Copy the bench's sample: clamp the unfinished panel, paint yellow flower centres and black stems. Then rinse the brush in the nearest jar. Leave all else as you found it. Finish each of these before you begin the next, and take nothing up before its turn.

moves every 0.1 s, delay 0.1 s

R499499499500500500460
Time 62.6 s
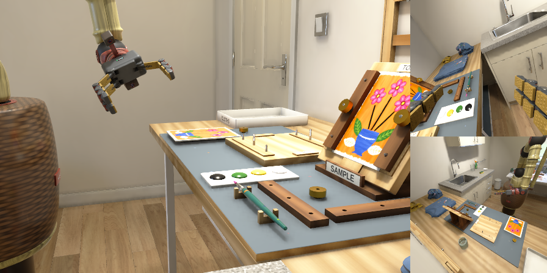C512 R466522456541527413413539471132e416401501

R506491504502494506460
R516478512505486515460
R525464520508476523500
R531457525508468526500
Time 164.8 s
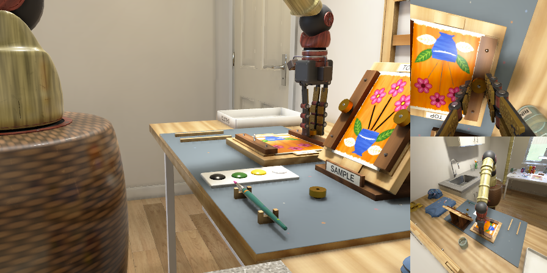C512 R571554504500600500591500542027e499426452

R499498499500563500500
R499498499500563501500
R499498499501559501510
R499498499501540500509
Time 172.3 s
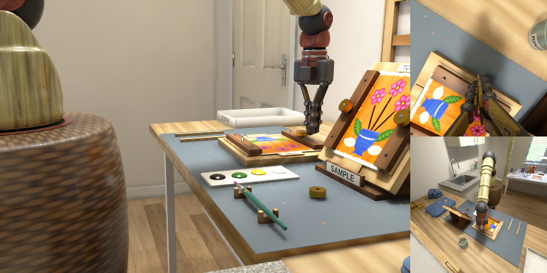C512 R571554504501600500574499433000e498426452

hold
hold
R499483497501498499540
R499468495502495497540
R497457487505486490540
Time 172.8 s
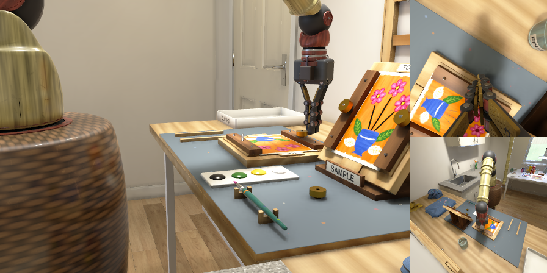C512 R571552504501600500575499434000e498424452

R495459477507477484540
R494461469508471480540
R493464462505468477540
R492468456501467475536
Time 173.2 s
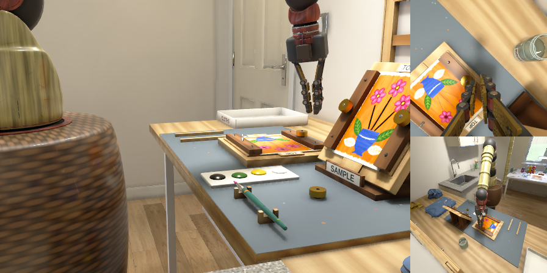C512 R569536497519597512590488457013e485405440

R490475451496467475500
R490481448492468477500
R490490451489472481500
R491495456487477485500e486490481
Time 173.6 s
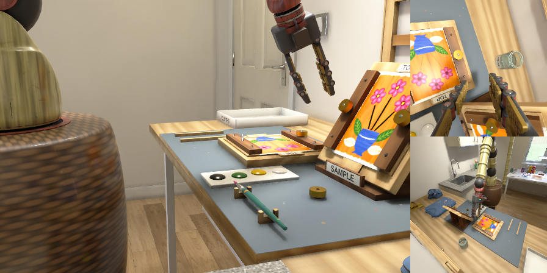C512 R566526481541588524591459496044e469392423

R491499459486479487500
R492499458484479490500
R491501455483478493500
R491502452481477495500
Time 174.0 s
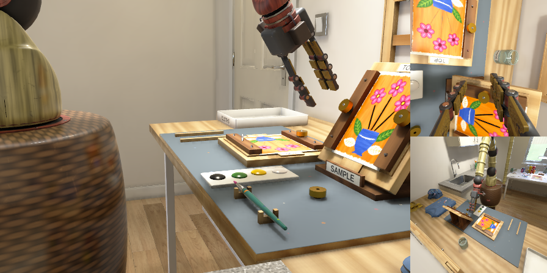C512 R561525461552582524573443538049e463388416

R489509447477473498500
R489516442474469502500
R488524443474467508500
R489531446475466514500e513521486
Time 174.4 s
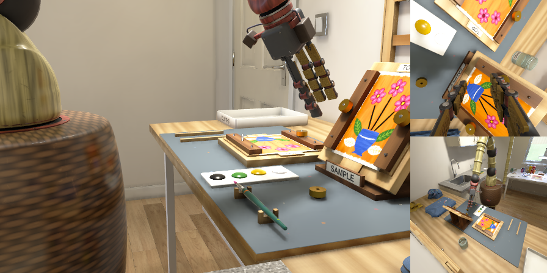C512 R556528442548586517549458577049e467382411

R489539447476461520500
R480550447477454527500
R480546453483451530500
R483548462488457529500
